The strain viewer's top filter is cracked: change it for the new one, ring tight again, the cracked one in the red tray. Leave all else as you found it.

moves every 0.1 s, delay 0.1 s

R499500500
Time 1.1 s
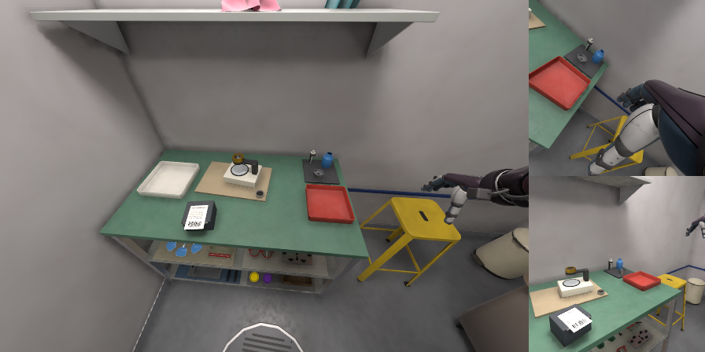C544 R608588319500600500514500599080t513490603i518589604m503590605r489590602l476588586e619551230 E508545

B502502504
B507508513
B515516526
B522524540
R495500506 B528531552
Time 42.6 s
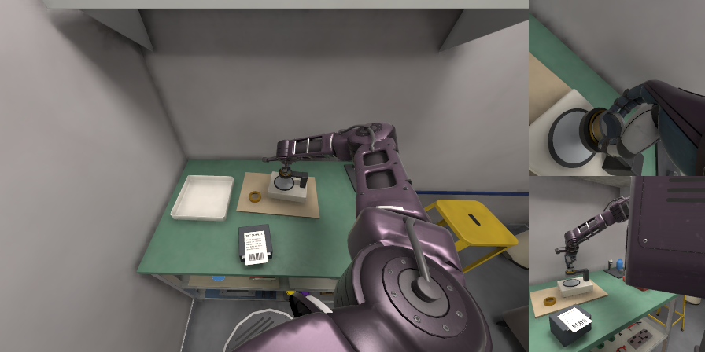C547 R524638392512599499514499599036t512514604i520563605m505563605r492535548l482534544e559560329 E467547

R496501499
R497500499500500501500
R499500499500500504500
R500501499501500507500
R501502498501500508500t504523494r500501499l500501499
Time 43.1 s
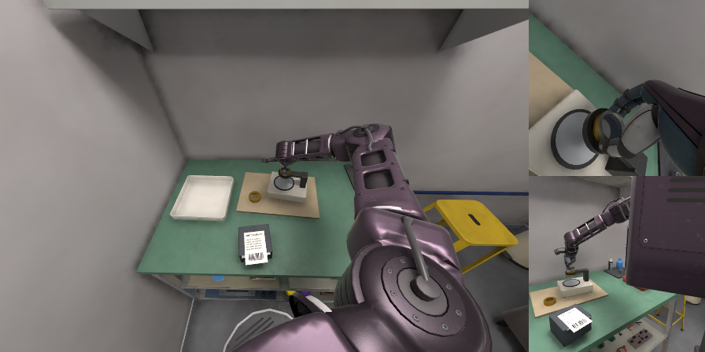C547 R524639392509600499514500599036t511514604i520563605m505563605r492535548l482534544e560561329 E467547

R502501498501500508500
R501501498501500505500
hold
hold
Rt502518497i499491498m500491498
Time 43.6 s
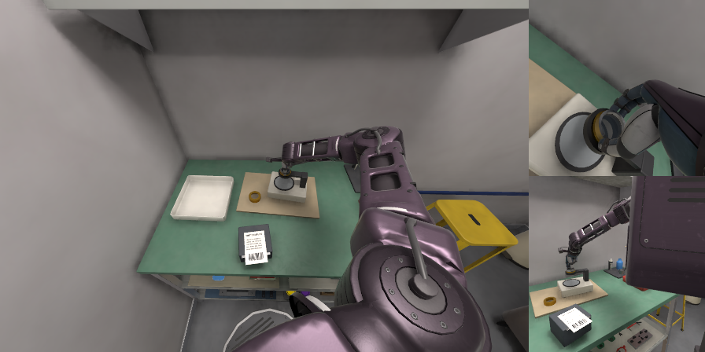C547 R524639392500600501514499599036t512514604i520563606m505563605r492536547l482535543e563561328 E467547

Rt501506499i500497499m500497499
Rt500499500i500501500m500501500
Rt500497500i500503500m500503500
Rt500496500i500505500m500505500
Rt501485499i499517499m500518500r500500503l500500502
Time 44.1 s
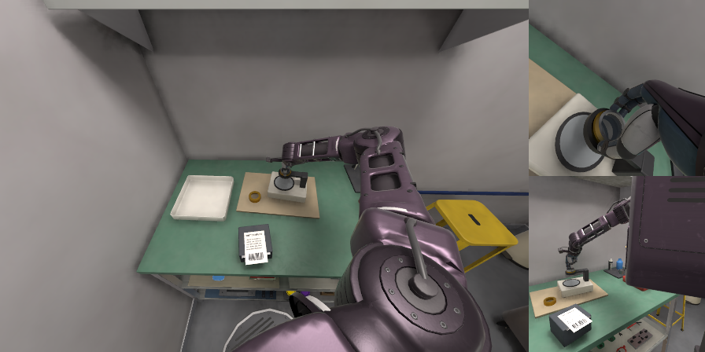C547 R524639392500600501514499599045t512509604i521568605m505567605r492536547l482535543e563561328 E467547

R500501499t501478499i499524499m500530499r500499503l500499503
Rt500483499m500522499r500498506l501498505
Ri500508499m500509500l500499503
Rm500499501r500500504l500500503
Rr500500502
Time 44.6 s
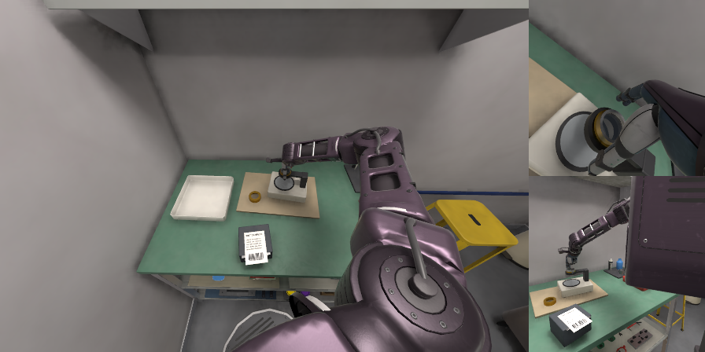C547 R524640392500600500514500599080t512489603i520589604m505591605r492534554l482533548e563561328 E467547

Rr500500502
Rl501499501
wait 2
R499497499
R499494499
R500490499
R498487498
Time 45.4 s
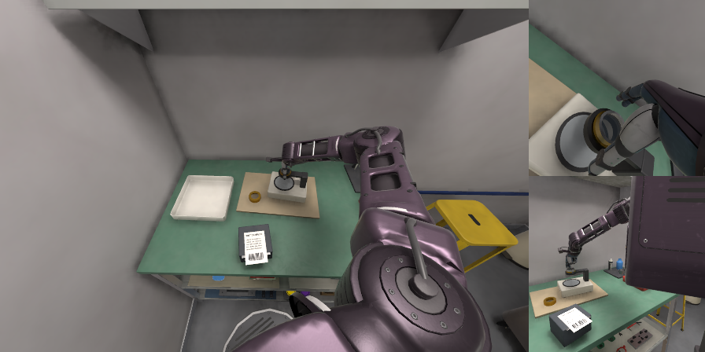C547 R524639392500600500514500599080t512489603i520589604m505590606r492534556l482532550e564560328 E467547

R487485494500497500500
R473486488500494500500
R457491482500490500500
R445497478500488500500
R442507477500487500500e470503511
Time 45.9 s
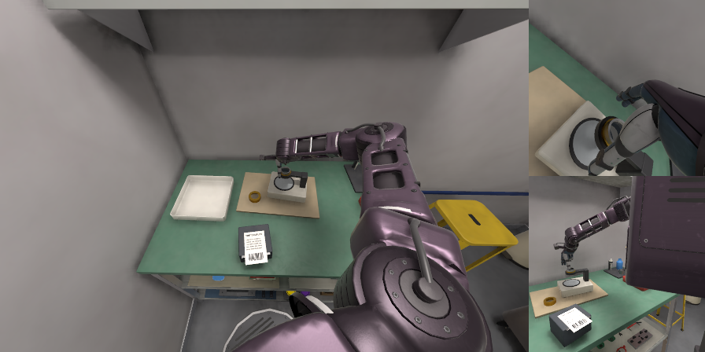C547 R512633387500600501504499600080t512489603i520589604m505590606r492534556l482532550e560559329 E467547

R445518478500488500500
R457534482500490500500
R469548486500493500500
R483554492500496500500
R493551496
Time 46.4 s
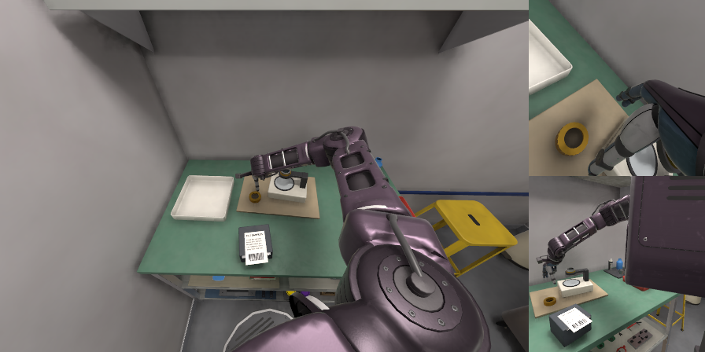C547 R490649378500600500487500599080t512489603i520589604m505590606r492534556l482532550e544569332 E467547

R499541498
R501530499
R500517499
hold
hold
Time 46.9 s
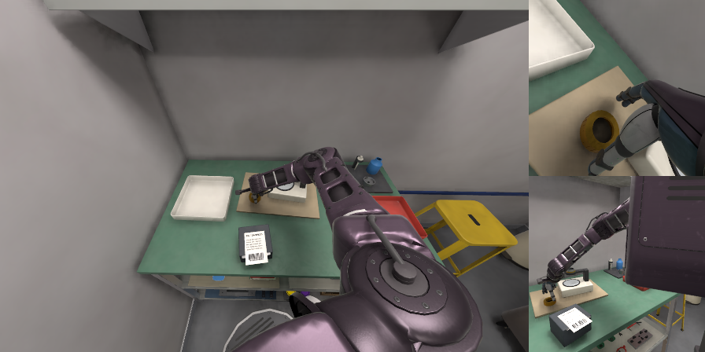C547 R489665378500600500487500599080t512489603i520589604m505590606r492534556l482532550e538578330 E467547

R501499499500500500500
hold
hold
R500509499t500511501i500485501m500488499
R500518499
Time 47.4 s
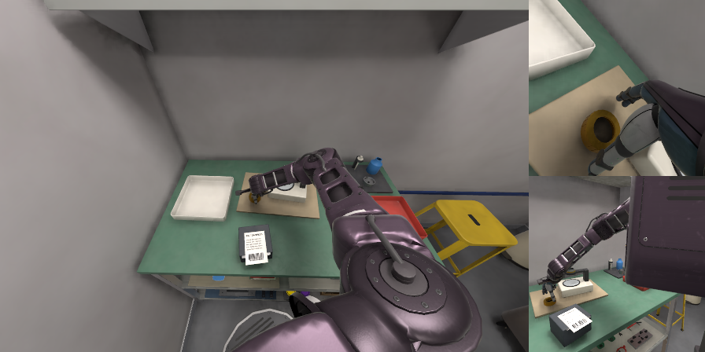C547 R489665378500600500487500599080t512490603i520589604m505589606r492534556l482532550e538579330 E467547

R500518499t500514500i500487500m500489499
R500509499t500512500i500489500m500488500
Rt500513500i500488500m500488500
Rt500502500i500495500m500488500
R499499499t501505500i500499500m500499500
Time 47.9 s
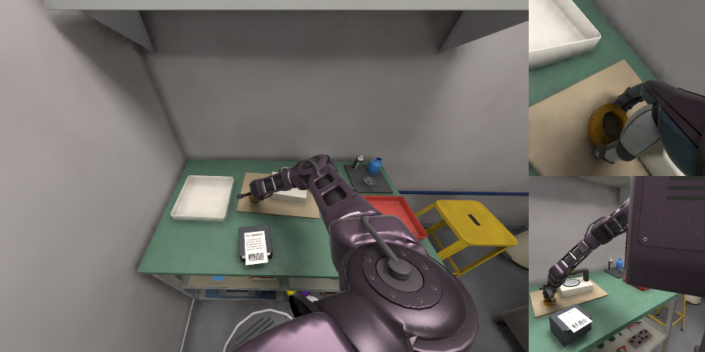C547 R490671378500600500487500599052t512505604i520570606m505570605r492534556l482532550e536582329 E467547

R499498499t501516499i499496499m500498499r500500498l500501499
R499494499t502526497i499492499m500494498l500500498
R500488499t502527496i499488499m500490498r500500497
R500476499i499486499m500488498l501500498
R500464499r500500498l501500498
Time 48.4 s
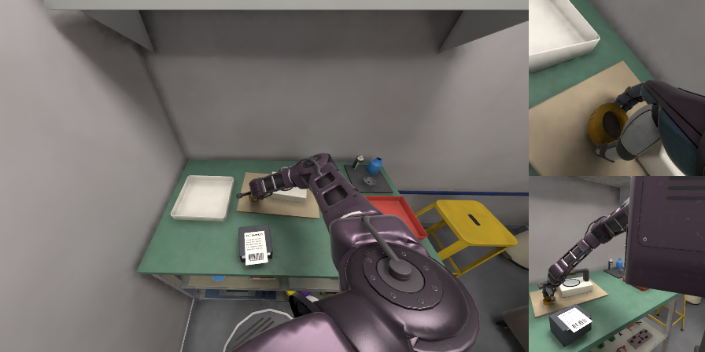C547 R489668378500600500487500599050t512508604i520571605m505571605r492533553l482533548e538579330 E467547

R500452499t501524496r500500498
R501443499r500500498l500500498e520464507
R506440501500499500500e524463504
R514441504500497500500r500500498l500500498e530463500
R527450509499495500500
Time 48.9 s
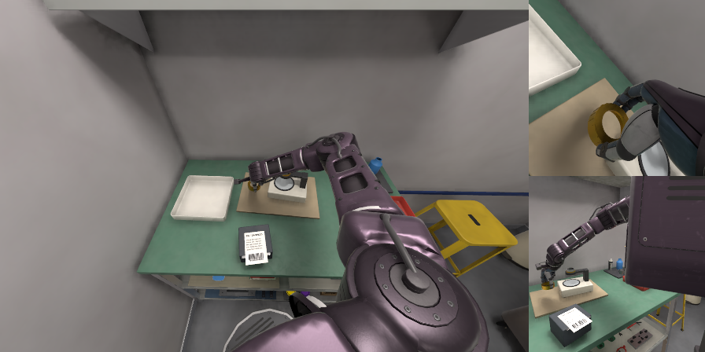C547 R492640379500600501485499599050t512508604i521571605m505571605r492533550l483533545e550562332 E467547

R539460513499493500500
R549475517500491500500t502524496r499501499l500501499
R554487520500490500500
R554496520500491500500
R549498518500492500500r500501499l500501500
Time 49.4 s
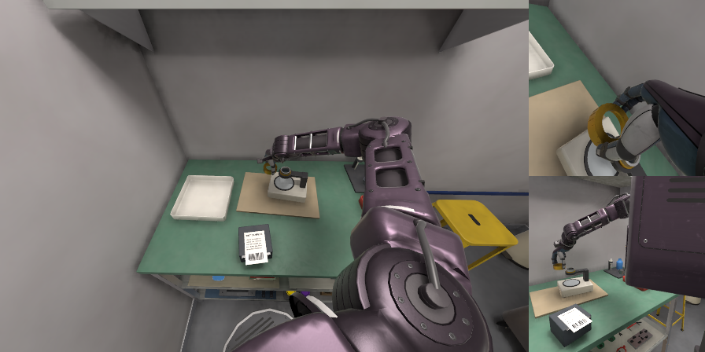C547 R513629387500600500472500596050t512508604i521571605m505571605r491534548l482534543e568555326 E467547

R539501514500493500500
R528502510500495500500
R516502505501497499500
hold
hold
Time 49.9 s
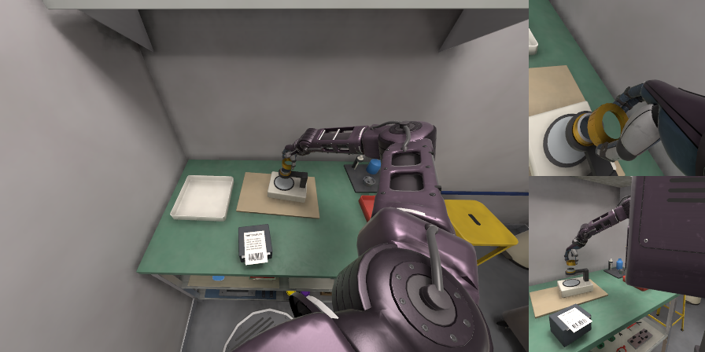C547 R528630393500600500464500593050t512508604i521571605m505571605r492535548l482535543e572555323 E467547

R499499498500500500500
hold
hold
R499499499
R496504497
R489514495e491503505
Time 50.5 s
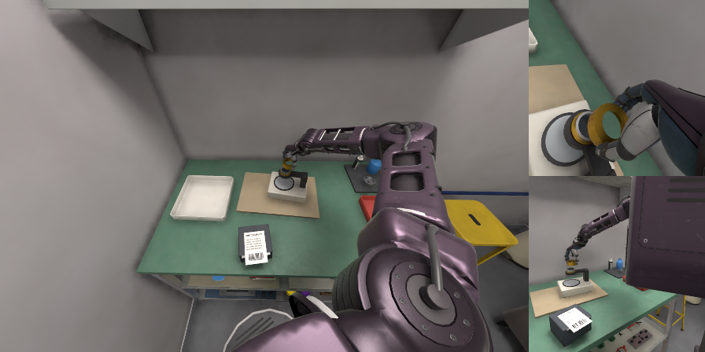C547 R528630393500600500464500593050t512508604i521571605m505571605r492535548l482535543e572555323 E467547

R488520494e488506507
R492519496
R497513497
R500507498
R500503498500504500500
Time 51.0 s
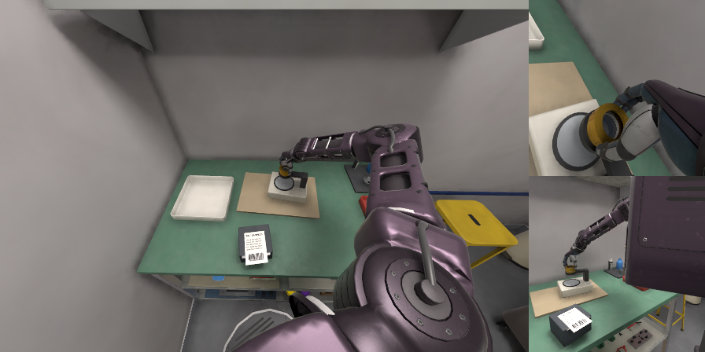C547 R525639392500600500464500593050t512508604i521571605m505571605r492535548l482535543e568558325 E467547

R500500498500510500500
R500500498500517500500
R500500499500523500500t503524497i498486499r500501499l500501499
R499500498500529500500
R499500498500536500500
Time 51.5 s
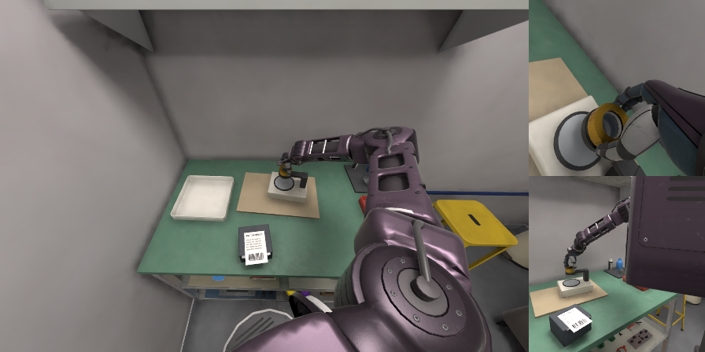C547 R525639392500600500489500599050t512508604i521571605m505571605r492535547l482535543e567560326 E467547

R499500499500541500500
R499500499500543500500
R499500498500543499500e469504511
R499500498500542499500
R499499498500534499500
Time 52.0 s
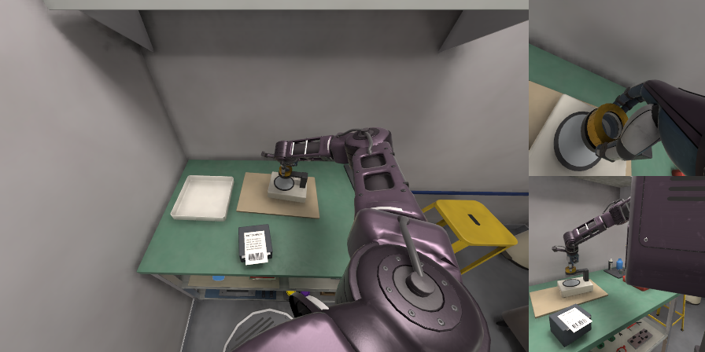C547 R525639392500600500556500583050t512507605i520571605m505570605r492536547l482535542e554563331 E467547

R499497498500518500500
R499496499
hold
hold
Rt501513499i499493500m500494499
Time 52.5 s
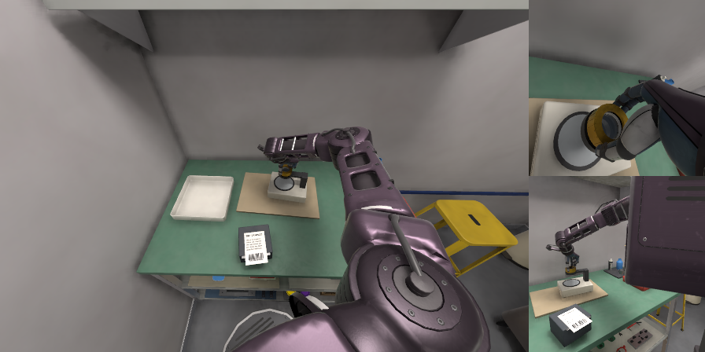C547 R525639391500600500574500568050t512507605i520571606m505570605r492536547l482535542e550564332 E467547

Rt500501500i501500500m501500500
Rt500498500i500502500m500502500
Rt500496500i500504500m500504500
Rt500490500i499510500m500511500r500500501l500499501
Rt501491500r500497503l501497503
Rt501495500m500506500r500498505l500499503
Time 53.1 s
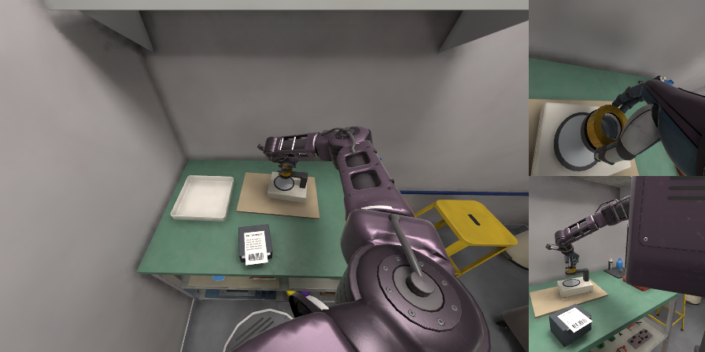C547 R524638392500600500574500568067t512499605i520579606m505579606r492535548l482535543e550563332 E467547

Rr500499503l500499503
Rt500501500r500500502l500500504
R500500500r500501503
R502499501l501500503
R504498503r500500503
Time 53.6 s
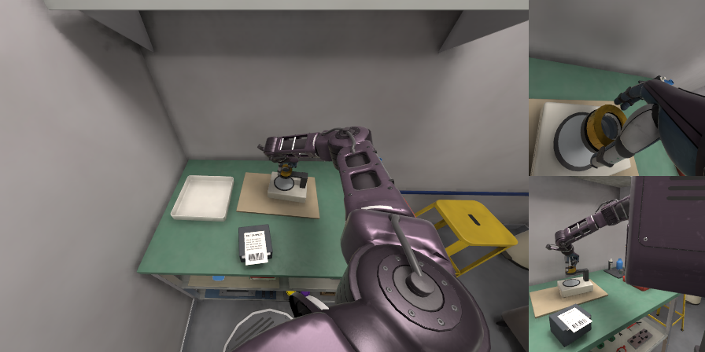C547 R525638392500600500574500568072t513497605i520582606m505582606r492534553l482533549e550564332 E467547

R505497504l500500501
R506497505
R503498509500498500500
R498499516500496500500
R496500522500494500500t501505501
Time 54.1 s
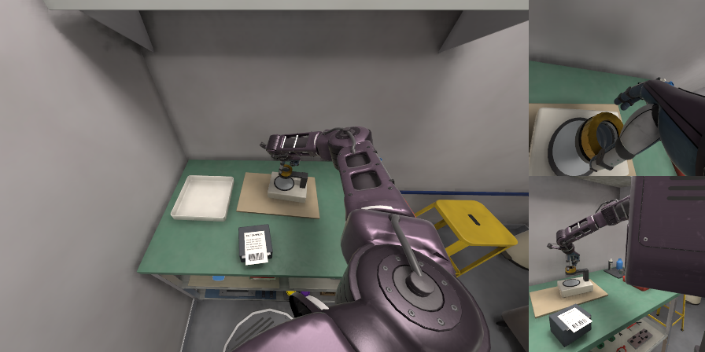C547 R527638396500600500572500569077t511492603i520582606m505582606r492534555l482533550e549564332 E467547

R500500524501493499500t502508502
R508500522501493499500t501510502
R516500516501493500500t499511502
R521500508501493500500t496511501
R523500500501492499500t493510501
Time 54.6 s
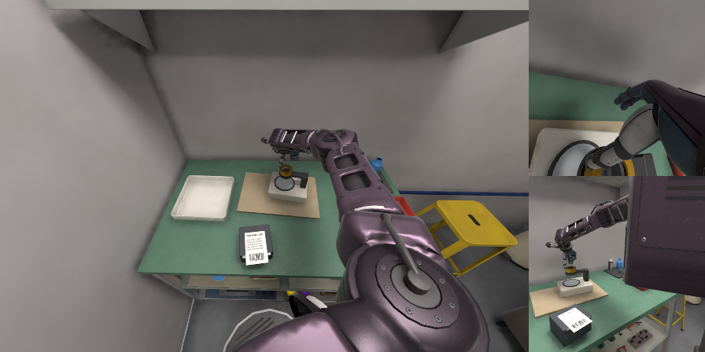C547 R530637406499600500563500577071t521498605i520582606m505582606r492534555l482533550e546566332 E467547

R520500491500492499500t490506500
R515500484500492500500t489500500
R507500479500492500500t492496499
R499500477500492500500t494492499
R490500478500493500500t497490499
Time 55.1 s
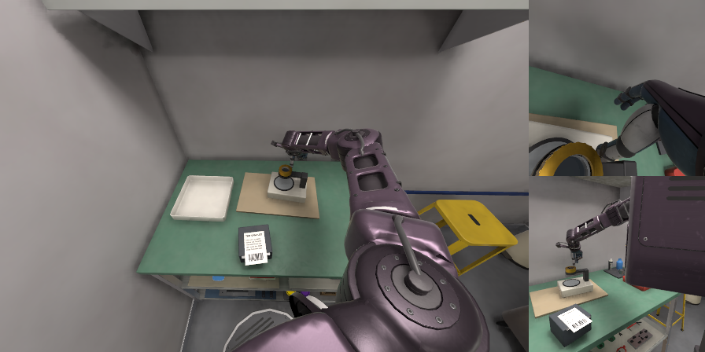C547 R536638401500600500554500584062t509507605i520582606m505582606r492534555l482533550e559563329 E467547

R483499482500493500500t501490499
R477499488500493500500t504490499
R473499496500493500500t507492500
R474500505500493500500t509495500
R478501513500493500500t509499501
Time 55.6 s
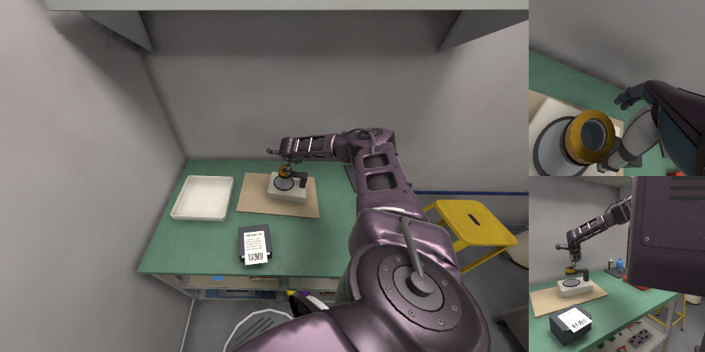C547 R527638395500600500543500591077t506492603i520582606m505582606r492534555l482533550e558563330 E467547

R484500519500493500500t509503501
R491500523500493500500t506506502
R500499523501493500500t503509502
R508499520501493500500t500510502
R516500513501493500500t498510502
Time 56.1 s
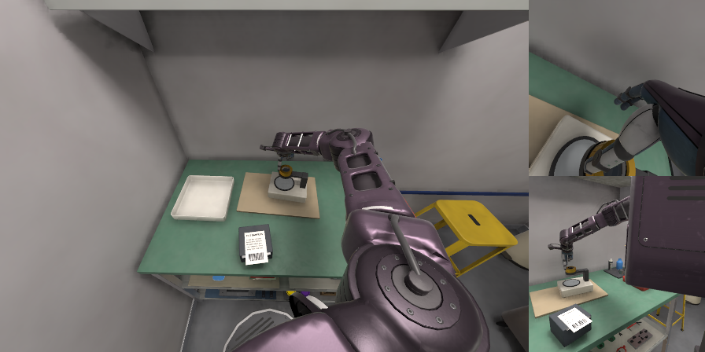C547 R522638405500600500531500595077t519492604i520582606m505582606r492534555l482533550e550565332 E467547

R521500506500493500500t494509501
R523501498500493499500
R521501490500493499500
R515501482501492500500t489496499
R507500477501492500500t490491499
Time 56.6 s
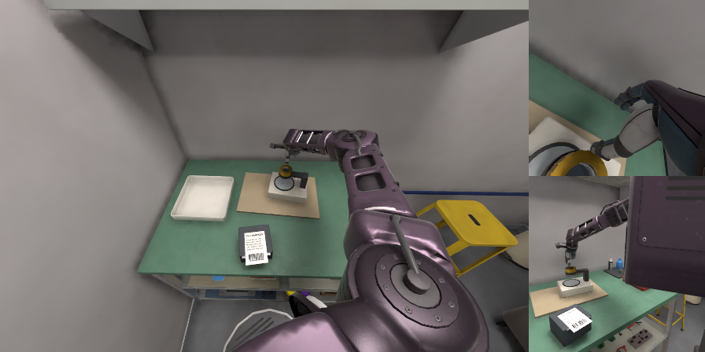C547 R531638407500600500520500598061t517508605i520582606m505582606r492534555l482533550e558564329 E467547

R498501474500492500500t493488499
R489500476500493500500t498487499
R482500481500493500500t502489499
R476500487500493500500t506492499e497497502
R474500496499493500500t508496500
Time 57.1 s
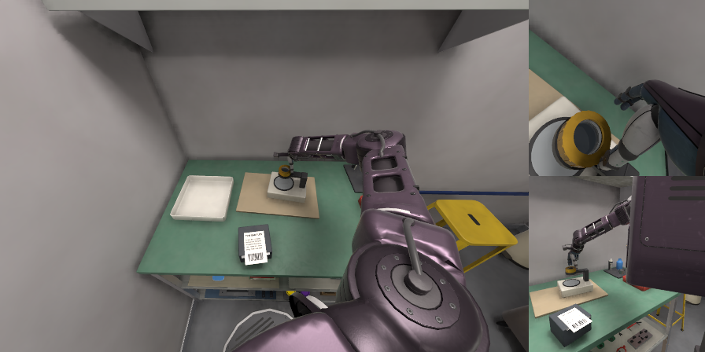C547 R528638397500600501507499600075t504494603i520582606m505582606r492534555l482533550e564562327 E467547

R474500505500493500500t509500501
R478500512500493500500t508503501
R485500518500493500500t506507502
R493500521500493500500t504509502
R501500521500493500500t500509502
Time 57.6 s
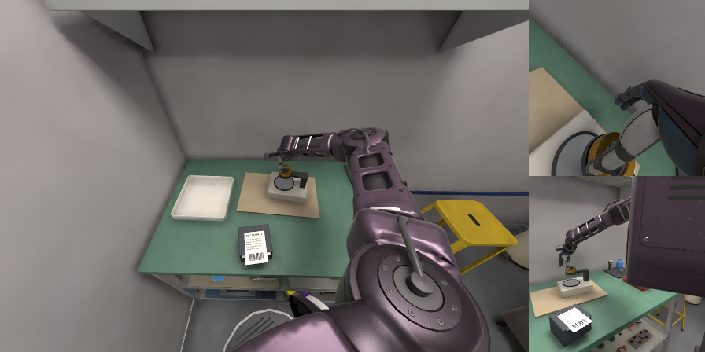C547 R518638402500600500494500600079t517490603i520582606m505582606r492534555l482533550e555563331 E467547

R510500519501493500500t497509502
R517500514501493500500t494508502
R522500505501493500500t492506501
R523501496501492499500t490501500
R521501487501492499500t489496499
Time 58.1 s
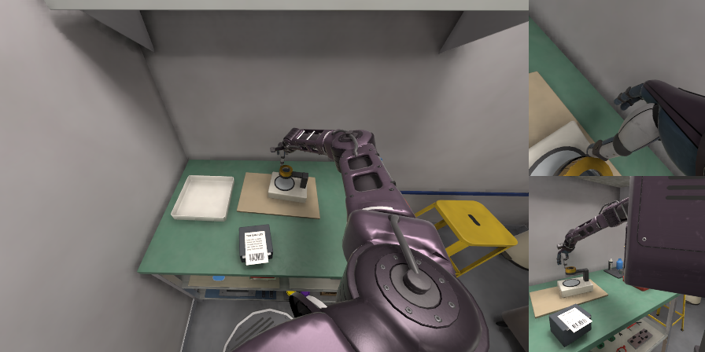C547 R523638408499600500482500598063t519506606i520582606m505582606r492534555l482533550e556565330 E467547

R515501480500492500500t490491498
R507501475500493500500t494487498
R498500473500493500500t499487498
R489499475500493500500t503489499
R482499478500493500500t506492499
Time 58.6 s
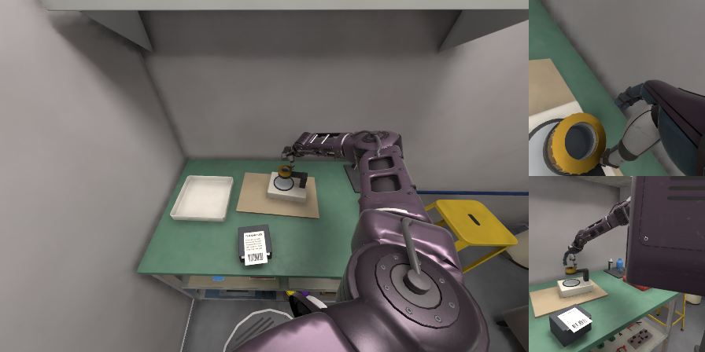C547 R527638399500600500470500595072t504497603i520582606m505582606r492534555l482533550e566562326 E467547

R485501482500494500500t507497500
R496504484t508500501
R505504488t506502501
R505502493t502504502
R502500497t500505501
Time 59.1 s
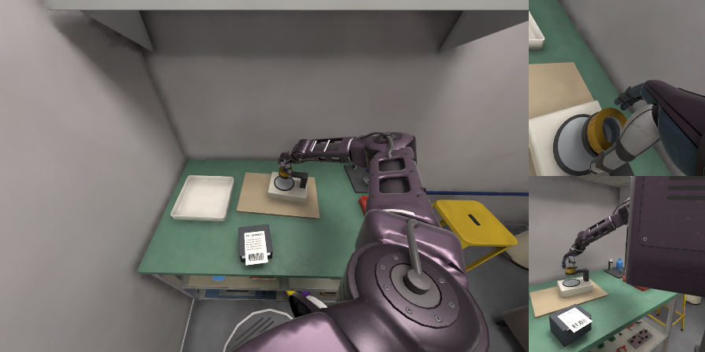C547 R524640392500600501463500593076t513493604i520582606m505582606r492534555l482533550e570562324 E467547

hold
hold
Rt499505500i500495500m500495500
Rt500512500i500489500m500489500
Rt500512500i500490500m500489500
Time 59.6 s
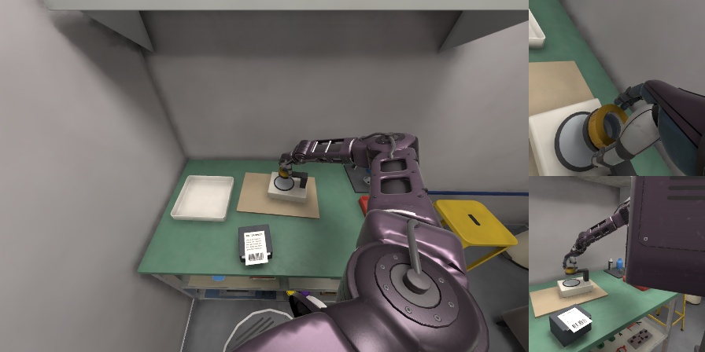C547 R524640392500600500463500593066t513500605i520579606m505579606r492534555l482533550e570562324 E467547

Rt500511500i500490500m500488500
Rt500498500i500498500m500491500
Rt500514499i500495499m500494498r500500499l500500499
R500499498t502530495i499489499m500488497r500500498l500500498
Rt503542489i499483498m500483495r500500497l501500498
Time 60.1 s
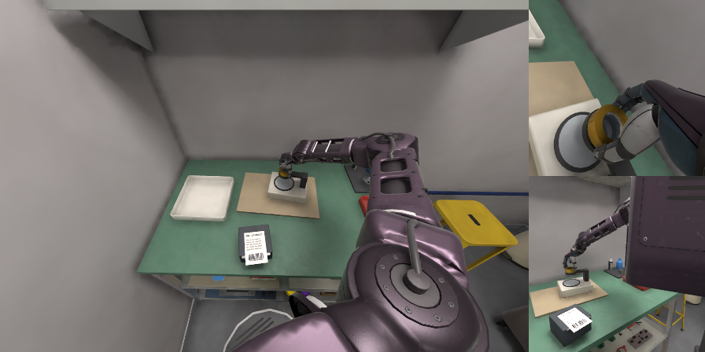C547 R524640392500600500463500593051t513507605i520570605m505571605r492534554l482533549e570562324 E467547

Rt503540489l501500498
Rt503540488i498480497m499479494r500500498l501501498
Rr500500498
Rr500500498l500500498
R500498499500501500500
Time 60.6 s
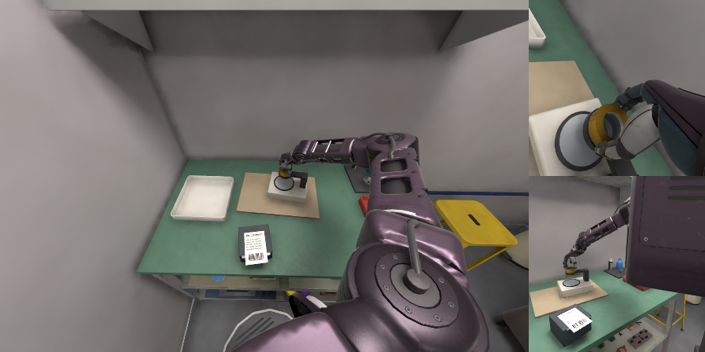C547 R524640392500600500463500593050t513508605i520571605m505571605r492534551l483534546e570562324 E467547

R500499499500506500500r500500498l500500498
R499499499500511500500
R499499499500514500500
R500499499500514500500r500501498l500501499
R500499499500514500500
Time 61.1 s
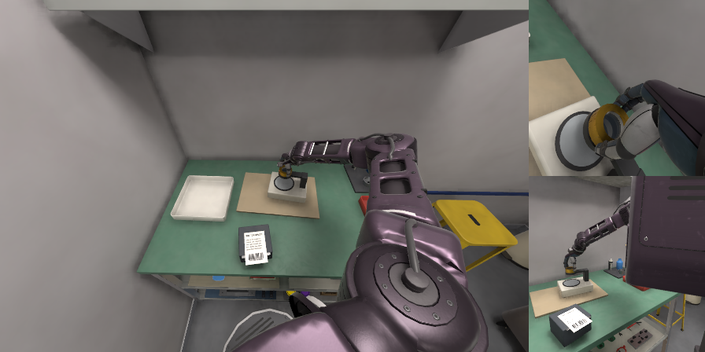C547 R524640392500600500480500598050t513508605i520571605m505571605r492534549l482534544e569563325 E467547

R500499499500515500500
R500499499500515500500
R500499499500515499500r499501499l500500499
R500499499500515499500
R500499499500514500500
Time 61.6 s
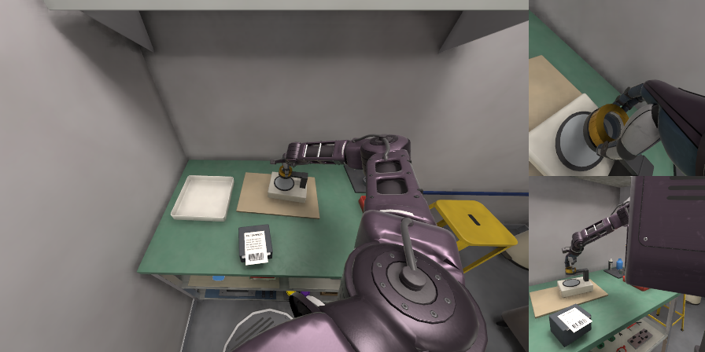C547 R524640392500600500505500600050t511508605i521570605m505571605r491535547l482535543e567564326 E467547

R501499499500511500500
R501499499500508500500e495498503
R501499499500506499500t508540488r500501500
R501499499500505499500
R501499499500505500500
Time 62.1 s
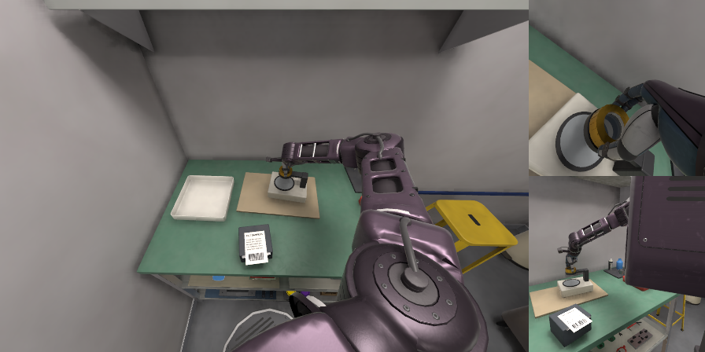C547 R524640392500600500518500598050t510508604i521570605m506571605r491536547l482535543e564564327 E467547

R501499499500505500500
R501499499500506500500
R501499499500506500500t509540488
R501499499500506500500
R500499499500505500500
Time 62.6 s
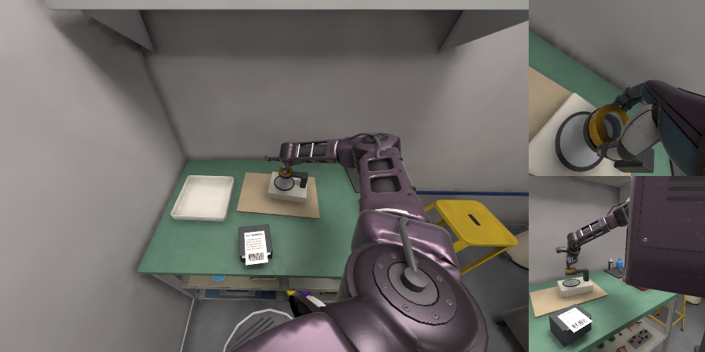C547 R525640392500600500526500597050t511508605i521570605m506571605r491536547l482535543e563564327 E467547

R500499499500505500500
R500499499500506500500
R500499499500499500500t510541487
hold
hold
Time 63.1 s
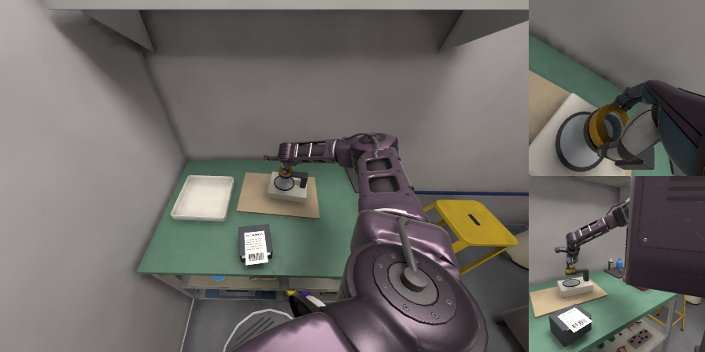C547 R524640392500600500527500596050t512508605i521570605m506571605r491536547l482535543e563565328 E467547

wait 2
Rt506524496i498489499m499488498
Rt501502500i500499500m500499500
Rt500498500i500502500m500502500
Rt500497500i500504500m500504500
Rt501490499i500509500m500509500r500500501l500500501
Rt502482498i499518499m500517500r500499503l500499503
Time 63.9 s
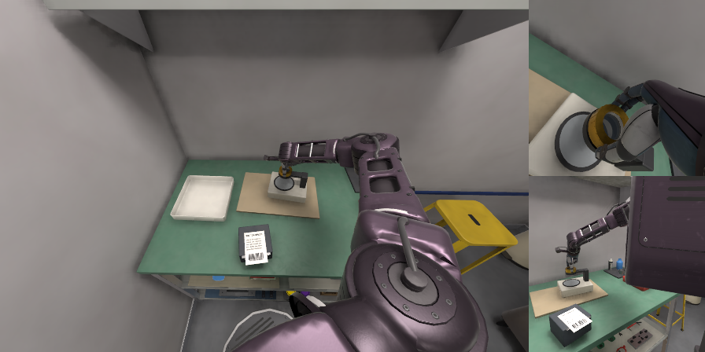C547 R524640392500600500527500596057t511504604i521573606m506574605r491536547l482535543e563565327 E467547

Rt501487499i499512500m500512500l500498505
Rt500495499i499505499r500498505l500499503
Rr500500503
Rt500502501r500500503l501500501
Rr500500502
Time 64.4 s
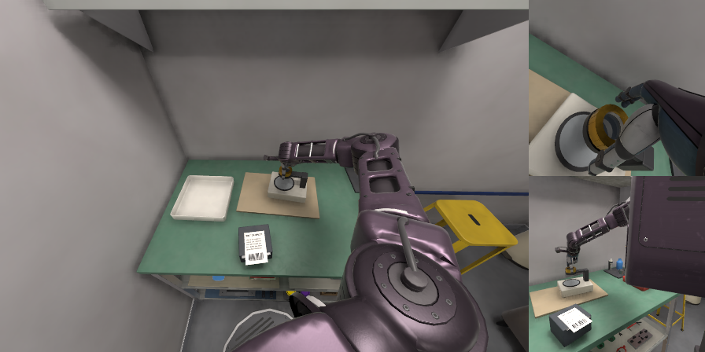C547 R524640392500600500528500596080t512490603i520587605m506588606r491534552l481533547e563565328 E467547

Rl501500501
R499492498r500500502l500500501
R499478497500499500500l500500501
R499464489500496500500r500500501l500500501
R498454473500489499500l500500501
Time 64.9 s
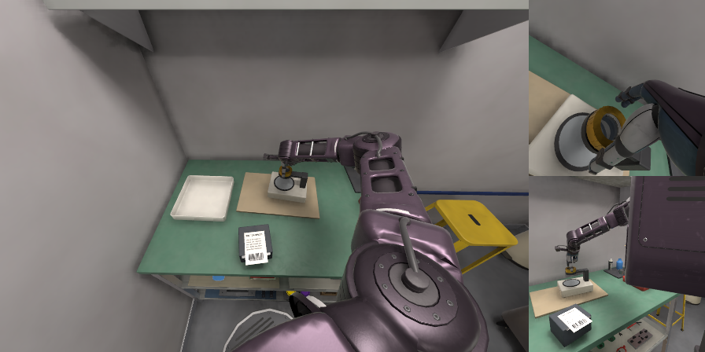C547 R524632390500600500526500597080t512491604i520587605m506588606r492534555l482533549e566561326 E467547

R497453458500483499500l500500501
R496458449500479500500
R496465448500479500500
R496472453499481500500
R497481466499486500500
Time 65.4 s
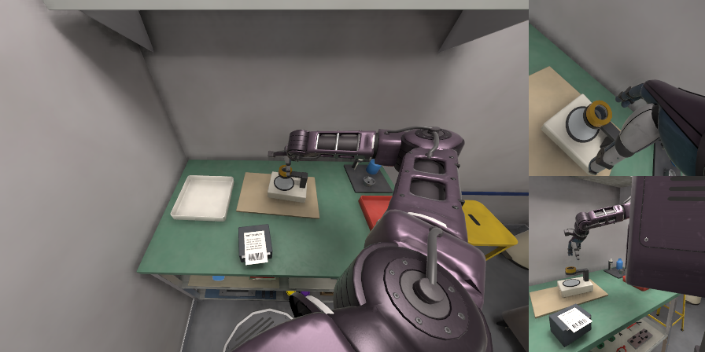C547 R523614371500600501497499600080t512492604i520587605m506588606r492534555l482533550e584555315 E467547

R498491483499493500500
hold
hold
hold
hold
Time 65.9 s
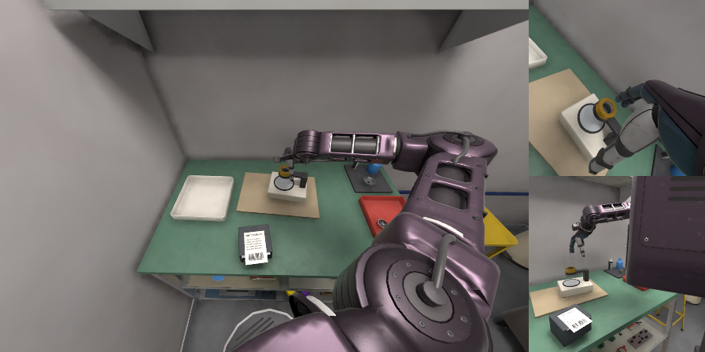C547 R522611364500600500488500599080t512492604i520587605m506588606r492534555l482533550e586554313 E467547

hold
hold
hold
hold
hold
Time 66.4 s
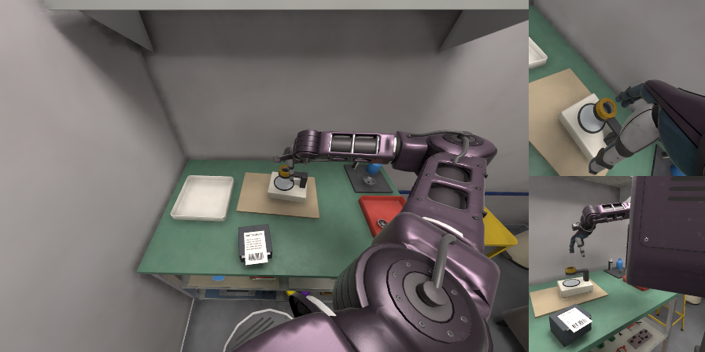C547 R522611364500600500488500599080t512492604i520587605m506588606r492534555l482533550e586554313 E467547

hold
hold
hold
hold
hold
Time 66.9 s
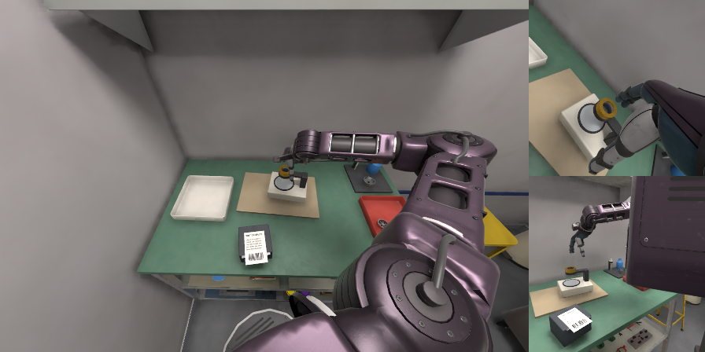C547 R522611364500600500488500599080t512492604i520587605m506588606r492534555l482533550e586554313 E467547

done
